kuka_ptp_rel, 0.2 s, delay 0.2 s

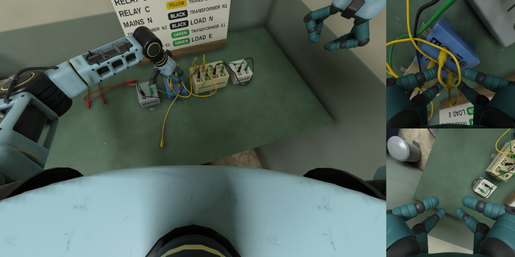R joints 88 63 -63 98 93 -115 -11, 459 -333 324, 0 0 -100, 68 73 0, 33, tips 19 -24 109, 19 24 109, -19 17 131, -19 -17 131. L joints 66 31 -78 83 67 -67 -71, 573 87 77, 26 -23 -94, 54 84 -6, 32, tips 19 24 109, 19 -24 109, -19 -16 131, -19 16 131. Torso joints 768. Base. Head 0 68. Camera 112 -1 593, 38 0 -93, 0 -100 0

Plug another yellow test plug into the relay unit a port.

R: PTP_REL {A1 -0.02, A2 0.03, A3 0.00, A4 -0.05, A5 -0.01, A6 0.02, A7 -0.08}
L: PTP_REL {A1 0.04, A2 -0.11, A3 0.00, A4 -0.17, A5 0.02, A6 -0.02, A7 -0.05}
L: GRIP(31.9)
